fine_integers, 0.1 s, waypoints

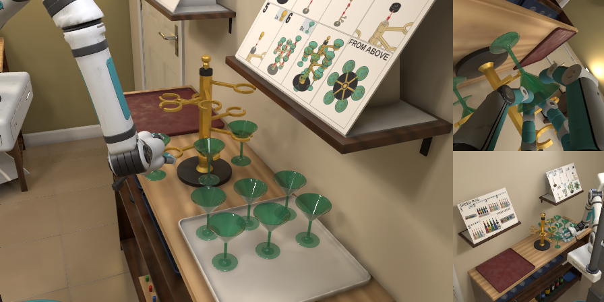R 476 -17 1016, 24 87 -43, 11 41 90, 5, tips 0 -2 142, 35 -11 146, 9 12 150, -8 12 150, -35 -11 147. Base. Camera 417 -1045 1587, 21 85 -49, 97 -23 4
47581,-1723,101599,3381,25162,15936,516,0,-191,14245,3512,-1143,14622,887,1241,14961,-821,1204,14953,-3496,-1145,14664,0,0,0

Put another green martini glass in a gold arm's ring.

48141,-1461,101690,3411,25123,15919,226,0,569,13711,3518,-1153,14617,820,758,14775,-766,782,14795,-3507,-1165,14659,20,-5,-2
